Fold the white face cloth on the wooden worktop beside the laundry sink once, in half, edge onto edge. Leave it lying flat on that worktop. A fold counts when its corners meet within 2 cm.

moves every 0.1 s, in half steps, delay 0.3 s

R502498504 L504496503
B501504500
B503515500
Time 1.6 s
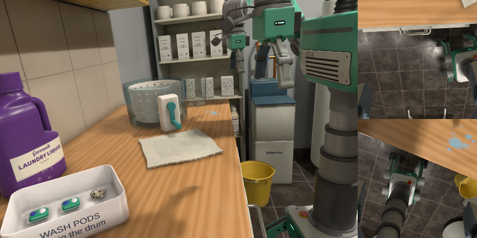C517 R552529487500600500499500600116e599434546 L542521370500600500499500600116e616467328

B506529500
B509542500
B511552500
B513558500
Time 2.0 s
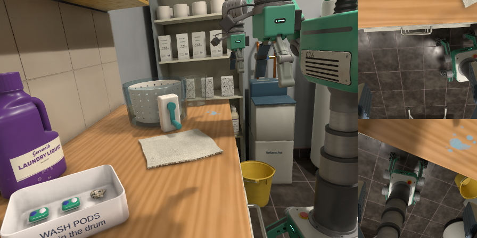C517 R552529486500600499499501600116e598434544 L542520369500600499499501600116e616467325

R503496489 B513558500
B512553500
B510545500
L502490517 B508534500
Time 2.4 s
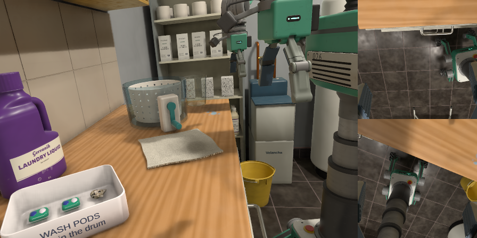C517 R547529460500600500499500600116e594434521 L537521343500600500499500600116e612468303

B505520501
B502507501
hold
hold
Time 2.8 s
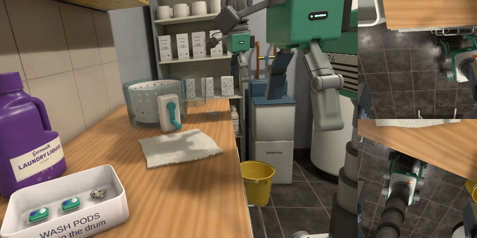C517 R543529440500600501499499600116e590434502 L533522323500600501499499600116e606467284

hold
hold
hold
hold
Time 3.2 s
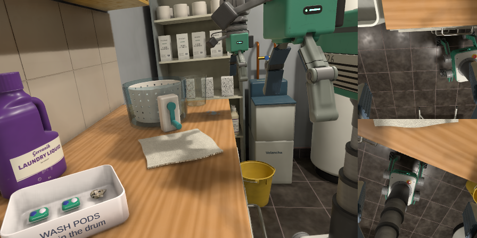C517 R543529443500600500499500600116e589434503 L533520327500600499499501600116e605466283

hold
hold
hold
R503498505 L494498526500508500490 B500500500
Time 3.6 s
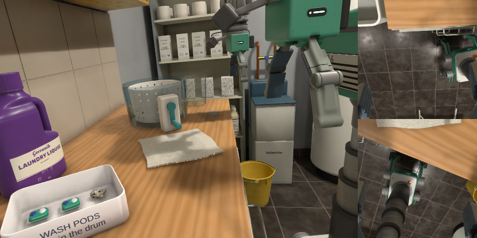C517 R543529440500600501499499600116e589434499 L533521323500600501499499600116e606467281

L483502548500518500480
L473508572500526500500
L466512589500534500470
L460514603500540500500e426488560
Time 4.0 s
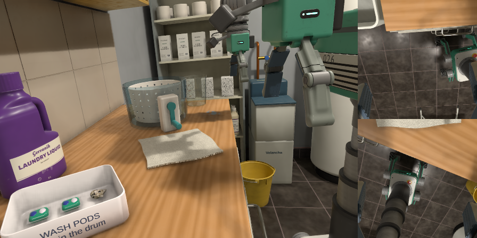C517 R543529441500600500499500600116e589434500 L531521327500600500503500600116e605466282

L457516610501542502490e421496565
L456520612501542502500e421500572
L458522611501544502491e423504576
L459528609501544502500e425512579
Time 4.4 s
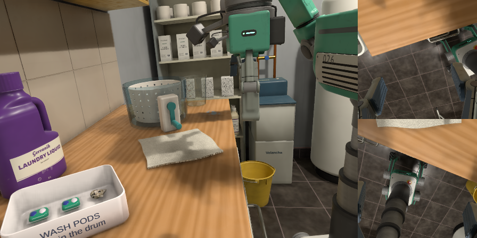C517 R543529441500600500499500600116e589434500 L523525346501600500529500596082e592461294

L457530610501544502490e428520582
L458536607501544502500e430530585
L458540607501542502490e435536587
L460546603501542502500e438544588
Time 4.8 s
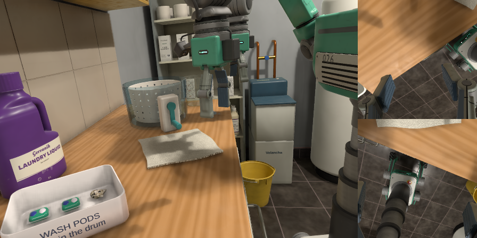C517 R543529441500600500499500600116e589434499 L513531370501600500559500581062e575462310

L462552598501544502500
L465560587501542502500
L471564572501538502500
L478560553501530502500
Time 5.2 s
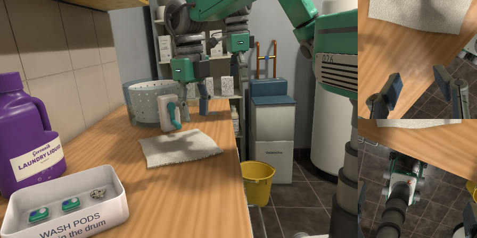C517 R543529441500600500499500600116e589434499 L502543395501600499584500554046e558471334

L486554533501524502500
L494544514501518502500e485538515
L498530505501514502500e489530506
L500514500
